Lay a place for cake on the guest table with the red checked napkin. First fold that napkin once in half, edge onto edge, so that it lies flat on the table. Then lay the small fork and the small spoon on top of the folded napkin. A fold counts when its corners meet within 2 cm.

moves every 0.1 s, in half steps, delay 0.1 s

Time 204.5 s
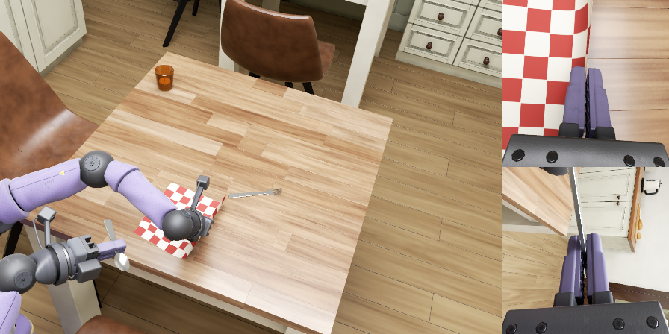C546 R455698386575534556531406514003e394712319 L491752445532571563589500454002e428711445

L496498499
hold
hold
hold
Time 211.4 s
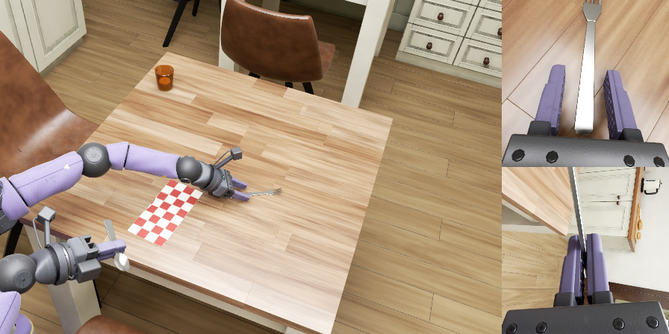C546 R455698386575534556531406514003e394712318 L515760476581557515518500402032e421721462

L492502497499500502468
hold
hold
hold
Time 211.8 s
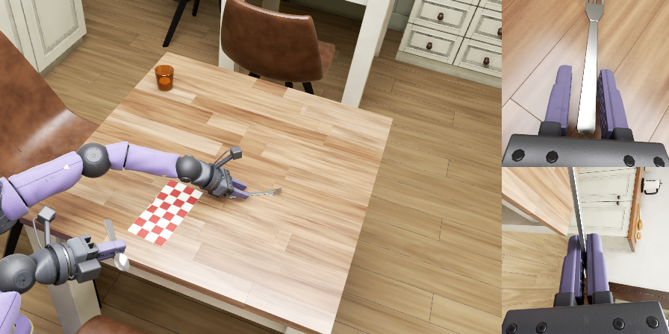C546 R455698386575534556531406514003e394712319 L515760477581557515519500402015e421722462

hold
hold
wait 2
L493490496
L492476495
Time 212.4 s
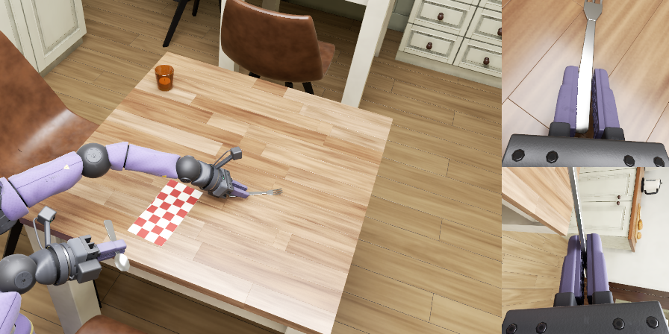C546 R455698386575534556531406514003e394712319 L515760476581557515518500402012e421722462

L486456493
L476444489500498500500
R494498498 L452450478502488501500
L432462469502476501500
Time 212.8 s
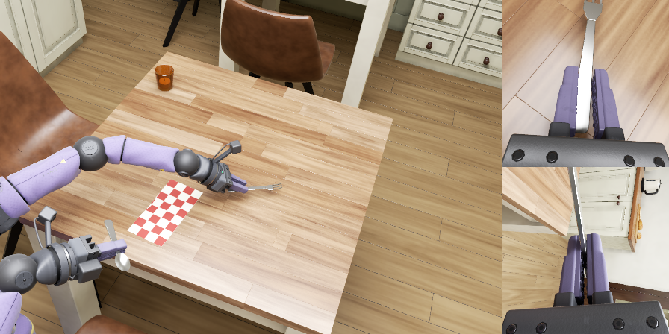C546 R455698386575534556531406514003e394712318 L513752475580558515519500402012e418717464

L419470463500464500500
L408480459500452500500
L400488456500446500500
L397494456500444500500
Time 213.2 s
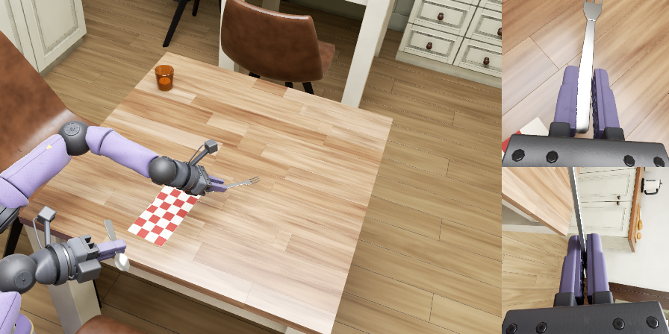C546 R455698386575534556531406514003e394712318 L497746467574557536543500410012e409714472

L396502458500444500500
L396510458501444503500
L409516464501448503500
L434518473501454503500
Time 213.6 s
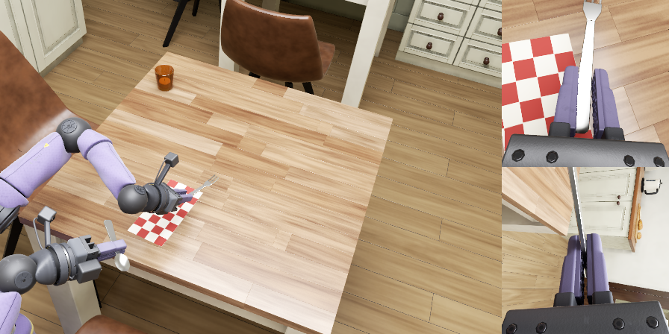C546 R455698386575534556531406514003e394712319 L475746458554557562576499435012e411709469

L459516485501466503500
hold
L494502498499496502500
L496498499
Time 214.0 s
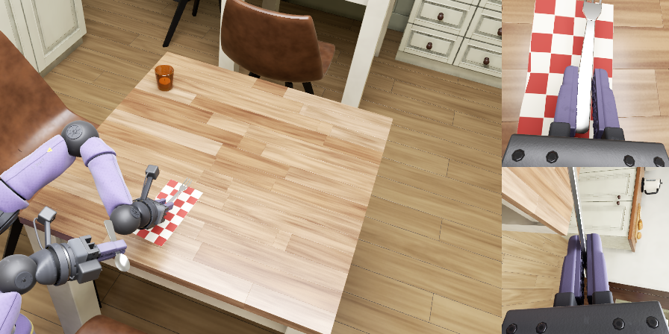C546 R455698386575534556531406514003e394712319 L466749454537557573589500455012e415706463

hold
L495510497
L492532490e516492475
L492540487e518490473
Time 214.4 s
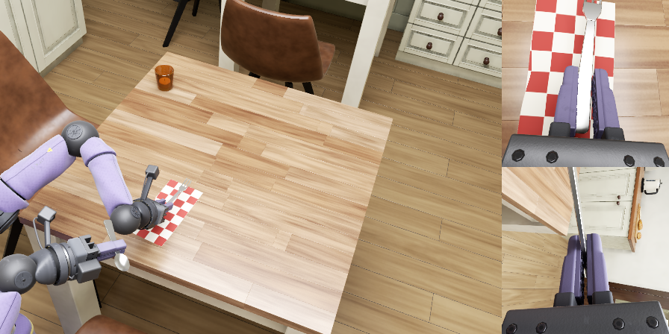C546 R455698386575534556531406514003e394712319 L465750454537557573589500455012e416706463

L492532490e517504482
L493522496e512508489
L495514497
L497508498500500500511
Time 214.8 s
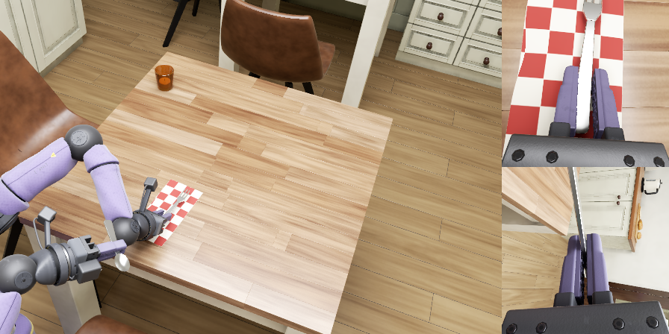C546 R455698386575534556531406514003e394712319 L464758452537557573589500455012e418706459

hold
hold
hold
hold
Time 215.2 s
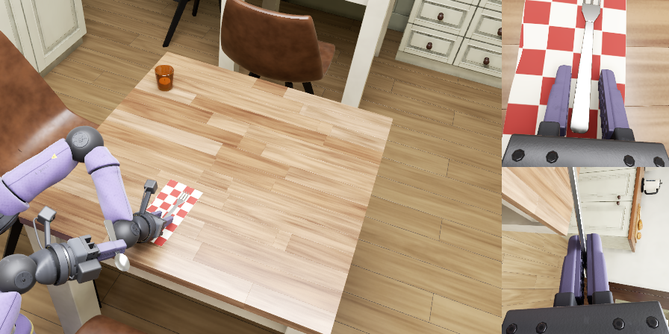C546 R455698386575534556531406514003e394712319 L464759452537557573589500455023e419706459

hold
hold
L497498501
L501498503
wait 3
L498486499
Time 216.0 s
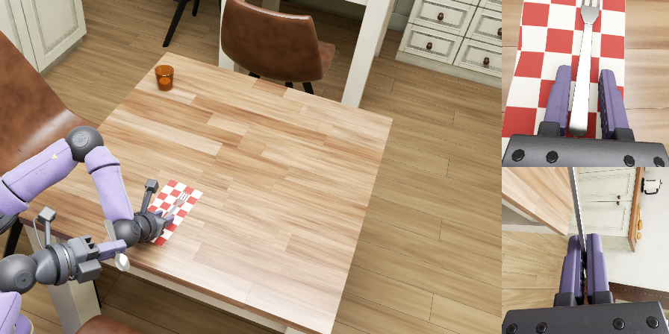C546 R455698386575534556531406514003e394712319 L465759452537557573589500455023e418706459

L498474499
L496456499
L496442499499502502510
L497444501492516516500
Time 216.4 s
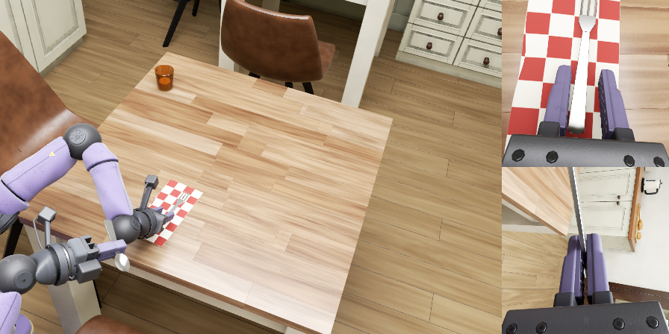C546 R455698386575534556531406514003e394712319 L465754452537557573589500455023e417704460

L494448501483534534500
L489432495476550544500
L483410482473562545500
L475402465471570541500
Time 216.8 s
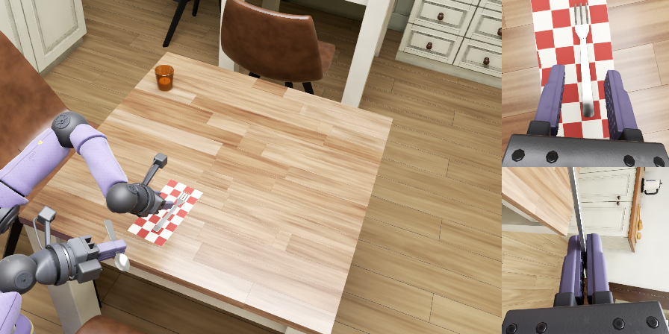C546 R455698386575534557531406514003e394712319 L464741452537574556575512435033e408702468

L470402451471574536500
L468406439470578531500
L465410429467580524500
L463416421467580517500
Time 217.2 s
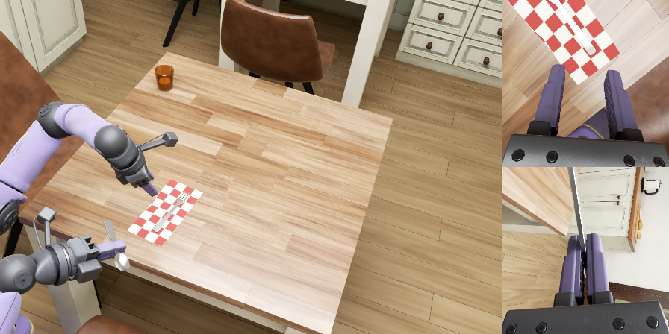C546 R455698386575534556531406514003e394712319 L458719442534593516525507403033e403698469

L463420414466580509500
L466426406463580502500
L469432398460578495500
L476440391458576487500e530494469
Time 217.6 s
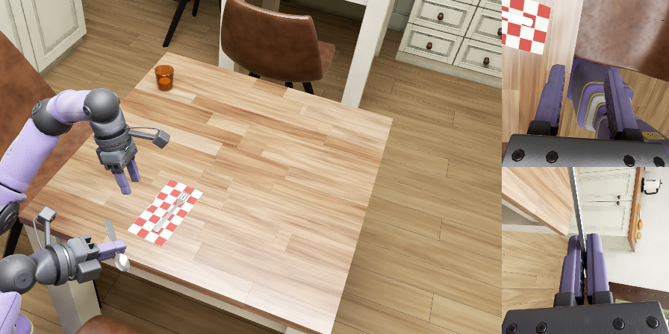C546 R455698386575534556531406514003e394712319 L451702424524593473465482408033e403691463

L482452393456572483500
L492472411459562483500
L498488437464548481500
L500496467477528487500
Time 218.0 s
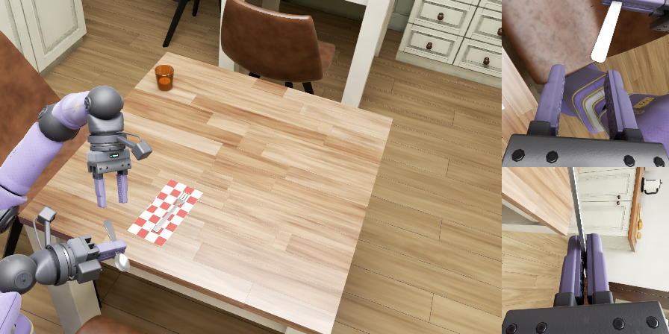C546 R455698386575534556531406514003e394712319 L447691402509577437422466448033e408691458

L499500487
hold
hold
hold
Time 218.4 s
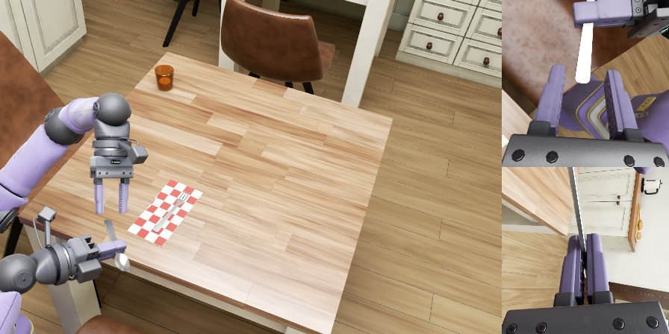C546 R455698386575534556531406514003e394712319 L448690398505570428414466461033e410693458

hold
L497500498
L497502498
hold
hold
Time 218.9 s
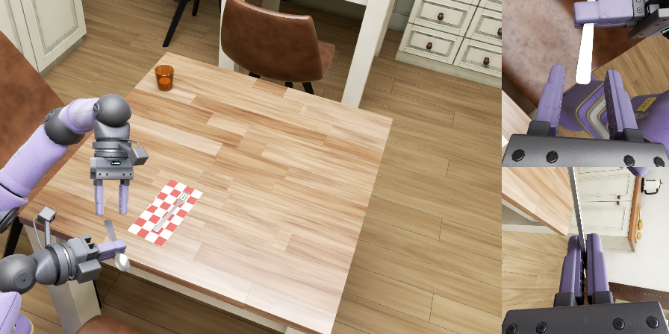C546 R455698386575534556531406514003e394712319 L448691398505570428414466461033e410693458

hold
L498508489500500500497
L499516480500500500494
L499520476
L498518477500500500492
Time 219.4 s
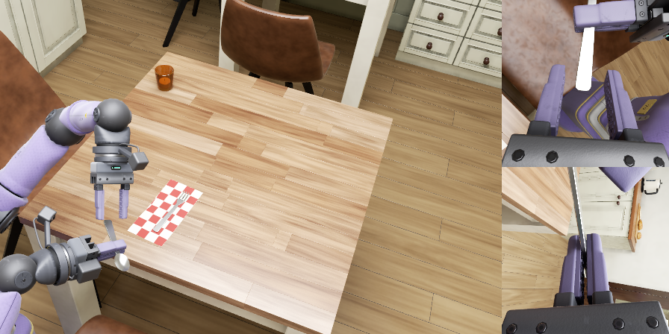C546 R455698386575534556531406514003e394712319 L448693396505570428414466461033e411693458

L499514483
L498508489
L497504493
hold
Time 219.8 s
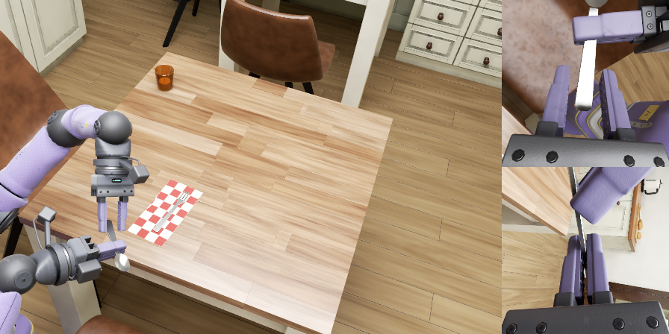C546 R455698386575534556531406514003e394712319 L449696392504570428414466461025e411694458

hold
L496498499500500500475
hold
hold
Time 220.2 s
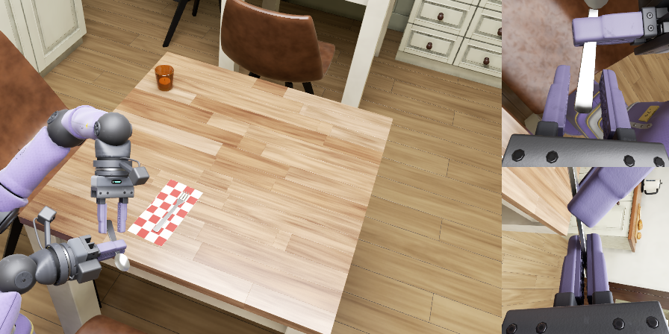C546 R455698386575534556531406514003e394712319 L449697392504570428415466461018e412694458

hold
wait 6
R496498499500500500533 L496498499
hold
hold
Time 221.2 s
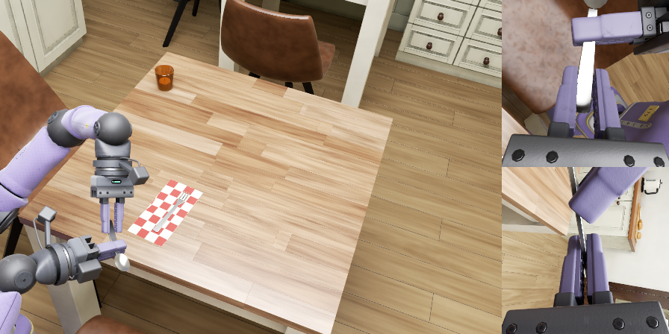C546 R455698386575534556531406514004e394712319 L448696392504570428415465461013e411694458

hold
hold
hold
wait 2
R480492487501500498508
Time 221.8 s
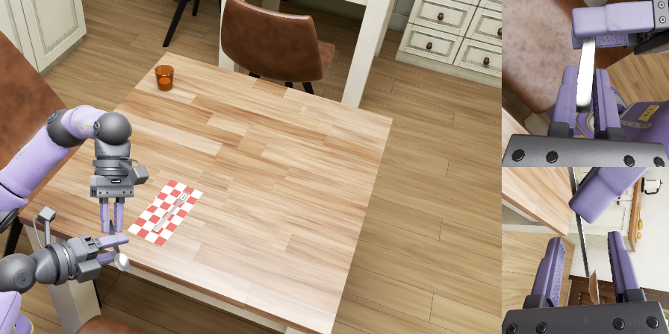C546 R455698386575534556531406514036e394712319 L448696392504570428415466461013e411694458

R463484473501500498519 L499498502502498501500
R446476458500500500500 L501502517513484509500
R437474449500500500528 L505508537524466518500
R439474448 L508520560531452523500
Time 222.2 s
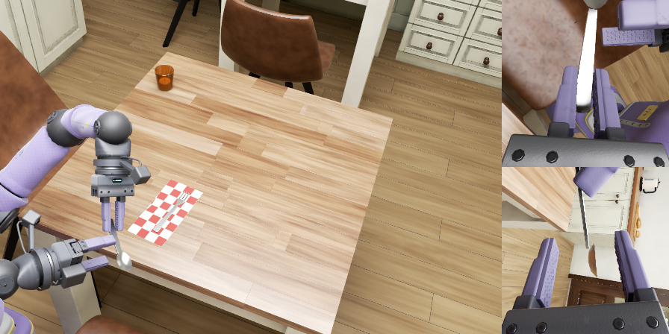C546 R448695381576533556531406514054e390711313 L449697394506573432418465456013e411693458

R445478452 L509534580535444523500e489498510
R459484464 L508544589536438521500e489506517
R474488478 L508552589536434519500
R486494488 L506556585534432513500
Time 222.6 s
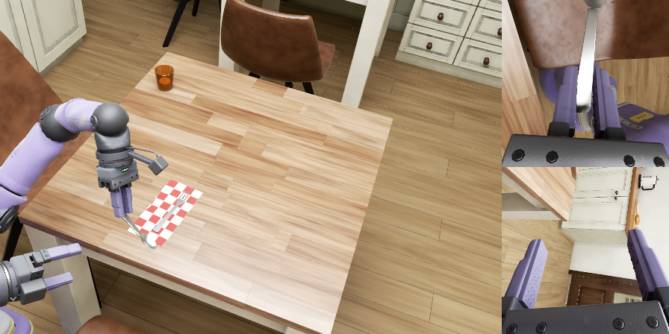C546 R437691371576533556531406514068e382711305 L451704410515588456450468420013e407692461

L504558582533432508500
L503560579531432504500
L502562578532430499500
L501564575530430494500
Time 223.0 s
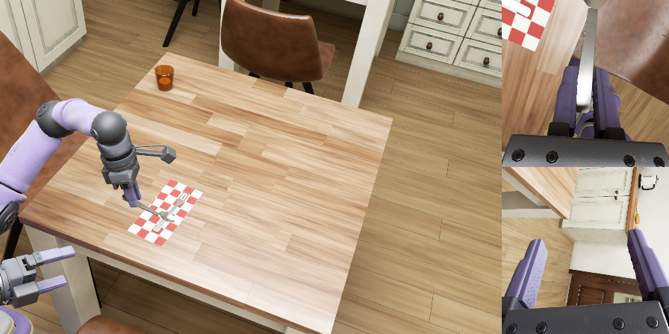C546 R436690369576533556531406514068e381711304 L453717428523597488499488401013e404695467

L502566570529430488500e501532520
L501570568528432483500e505536518
L500572562527434477500
L498574554528434473500
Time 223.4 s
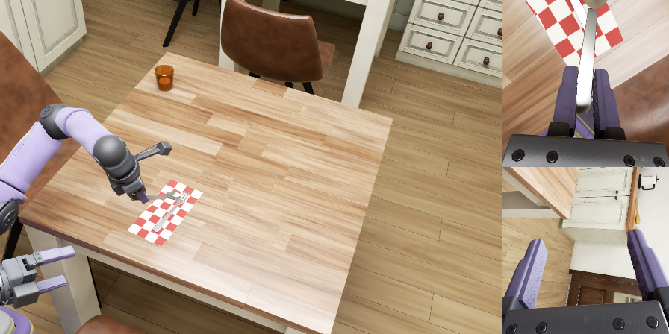C546 R436690369576533556531406514068e381711304 L454732444528593523549506413013e403702472

L496572546526438467500
L496558531524448468500
L497538515519458472500e523480477
L497518505509476482500e517478478
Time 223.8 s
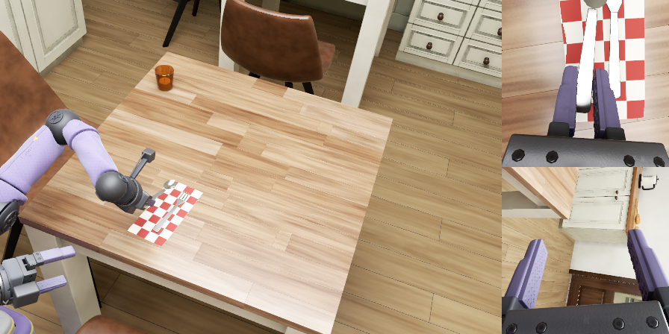C546 R436690369576533556531406514068e381711304 L455747454530579553584505446013e405707472

Le505484489
hold
hold
L497518501
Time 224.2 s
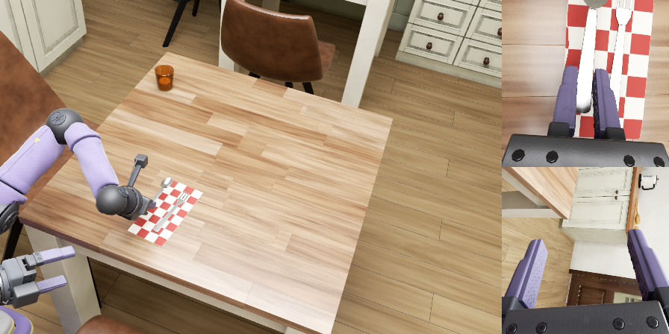C546 R435690369576533556531406514068e381711304 L455750455530574560589500455013e406704470

L500538500500498500500
L500538500
L498528499
L496518499
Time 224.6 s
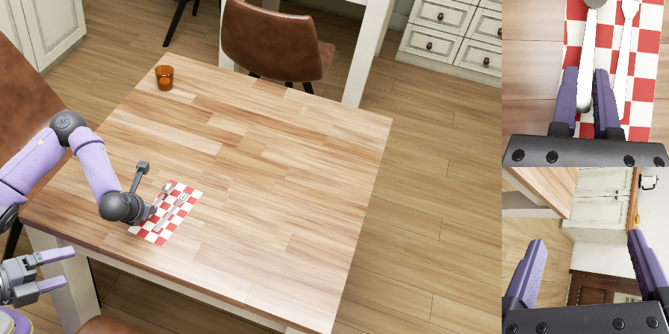C546 R436690369576533556531406514068e381711304 L455756455530574560590500456013e408705469

L496510499500500500510
hold
hold
hold
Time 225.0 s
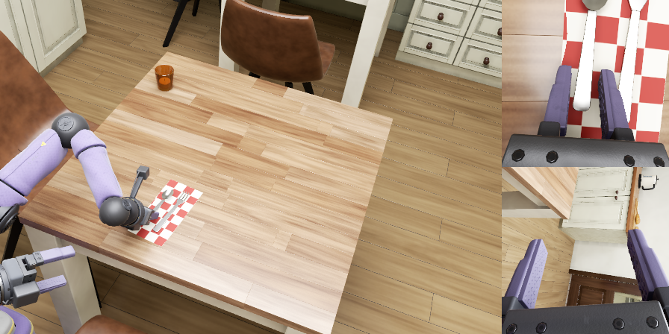C546 R436690369576533556531406514068e381711304 L455759455529574560590500456023e409706469

L497498501
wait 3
L497486501
L497474501
L496458499
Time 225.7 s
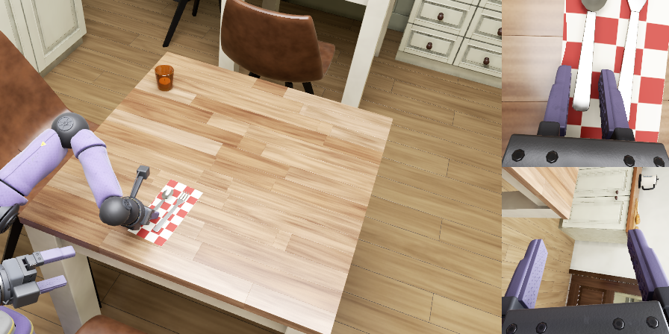C546 R436690369576533556531406514068e381711304 L455758455529574560590500456023e408705469

L496440502500500500513
L490414515e470464502
L481394533502500501532e447442501
L470390550503500499500e430442502
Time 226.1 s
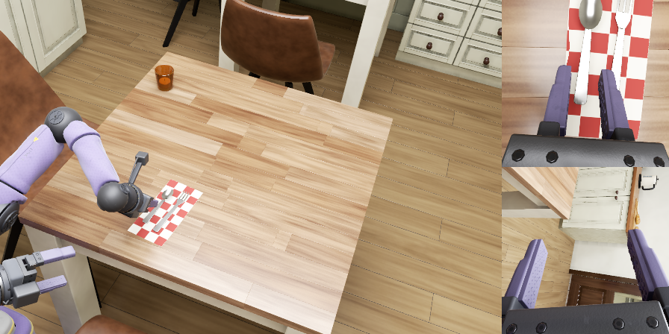C546 R436690369576533556531406514068e381711304 L454745456529575560590500456023e404701470

L466398559501500498540e425452501
L470424552500500500540e442470500
L478450538502498501540
L488476518503498499531
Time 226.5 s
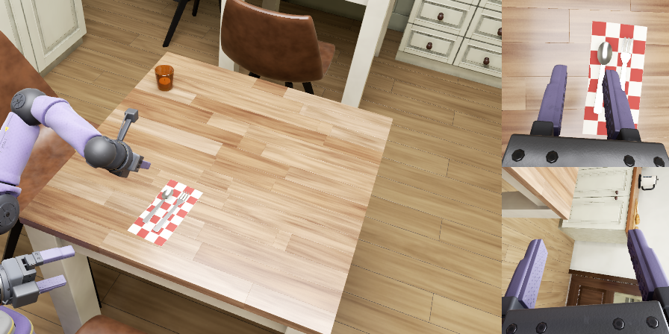C546 R435690369576533556531406514068e381711304 L448725467530575559589500455037e388692472

L494492506
hold
hold
hold
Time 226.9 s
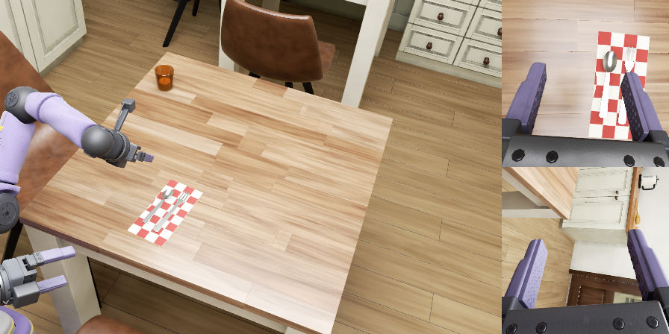C546 R436690369576533556531406514068e381711304 L447722470530574560590500456067e386692472

hold
hold
hold
hold
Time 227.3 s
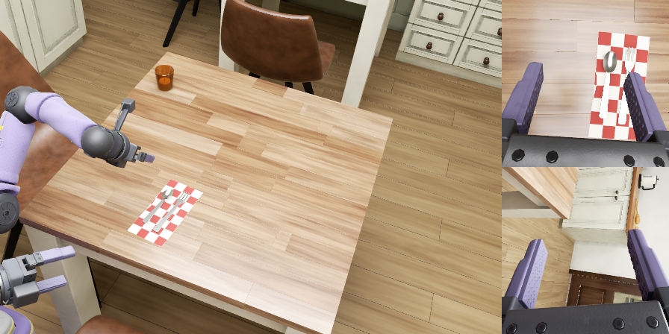C546 R436690369576533556531406514068e381711304 L447722470530574560590500456068e386691472

hold
hold
hold
hold
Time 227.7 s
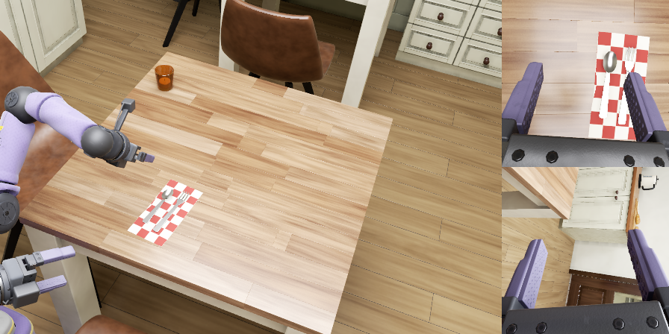C546 R436690369576533556531406514068e381711304 L447722470530574560590500456068e386691472

done
